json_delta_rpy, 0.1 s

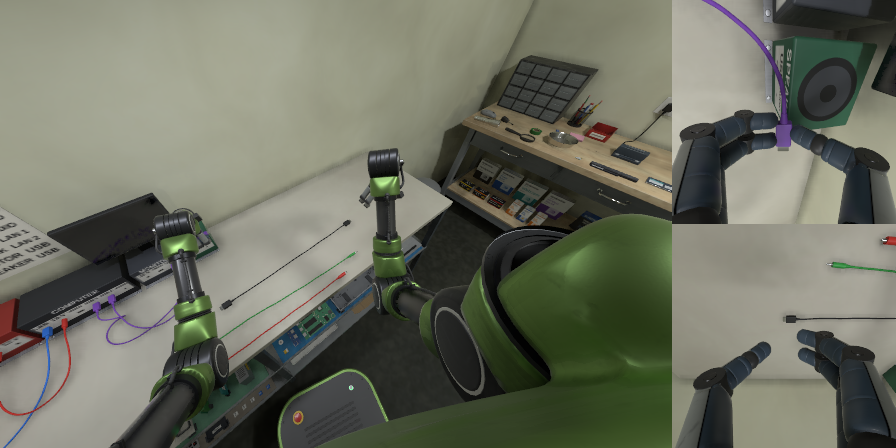R 584 -380 1046, 27 11 -96, -39 92 0, 29, tips 0 -23 145, 12 22 146, -12 23 147. L 739 209 954, 28 -2 -96, 94 20 27, 11, tips 0 15 129, 12 -14 130, -12 -14 130. Base. Head -24 50. Camera 105 -32 1601, 58 -26 -77, -41 -91 0

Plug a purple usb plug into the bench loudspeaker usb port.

{"left": {"position": {"x": 1.6, "y": 0.7, "z": -3.3}, "grip": 0.00}}
